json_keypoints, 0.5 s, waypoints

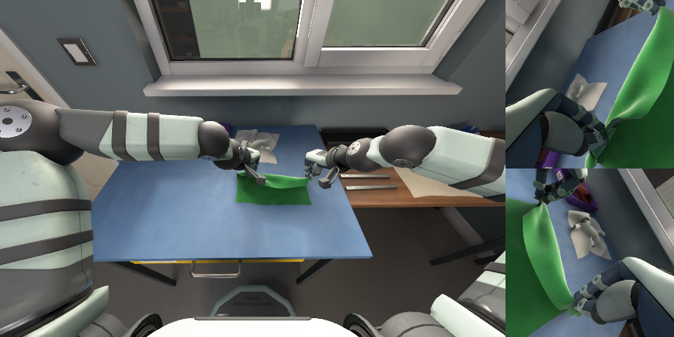R 471 -179 915, 5 0 -100, 90 44 5, 0, tips 12 32 104, 19 39 105, 4 38 106, -11 38 102. L 492 1 903, 7 -1 -100, -90 43 -6, 0, tips 11 -29 105, 18 -42 105, 3 -43 106, -10 -38 102. Base. Head 0 49. Camera 132 -1 1329, 66 0 -75, 0 -100 0
{"right": {"points": [464.6, -179.1, 1034.6, 461.9, -183.7, 914.3, 479.9, -175.0, 915.2], "thumb": [12.3, 31.8, 104.4], "index": [18.6, 39.1, 104.5], "middle": [3.7, 37.9, 105.6], "ring": [-10.8, 37.9, 102.1]}, "left": {"points": [484.0, 1.4, 1022.8, 482.9, 4.9, 902.4, 501.1, -3.8, 903.7], "thumb": [11.5, -29.3, 105.1], "index": [18.0, -41.6, 105.3], "middle": [2.6, -42.6, 106.0], "ring": [-10.5, -37.9, 102.4]}, "base": [0.0, 0.0, 0.000], "head": [0.001, 0.849]}

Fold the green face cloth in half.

{"right": {"points": [440.0, -178.7, 1012.5, 430.9, -184.1, 892.6, 448.9, -175.4, 892.5], "thumb": [14.8, 52.0, 95.9], "index": [15.7, 27.3, 99.4], "middle": [4.2, 31.9, 102.3]}, "left": {"points": [468.5, 1.5, 1009.9, 460.4, 5.1, 889.8, 478.4, -3.6, 890.0], "thumb": [15.0, -53.3, 95.3], "index": [15.9, -28.0, 98.9], "middle": [4.1, -34.8, 101.7], "ring": [-10.5, -37.8, 102.3]}, "base": [0.3, 0.0, 0.000]}
